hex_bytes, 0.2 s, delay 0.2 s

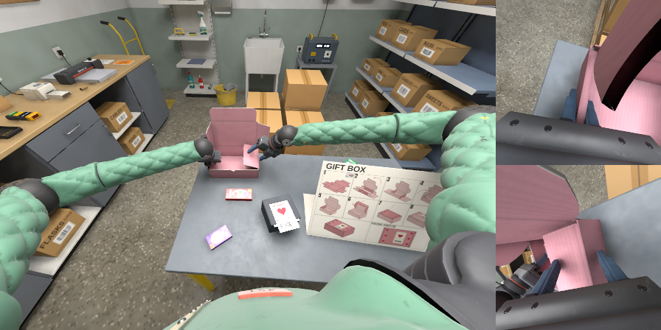R 40 589 608, -60 76 25, 78 62 -1, 69. L -184 650 618, 0 88 48, 100 0 -1, 9. Base. Head -13 47. Camera 674, 0 74 67, 100 0 0

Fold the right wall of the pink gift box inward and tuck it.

81C80D85867D8BB77270E800800800800800800F59800800800800800
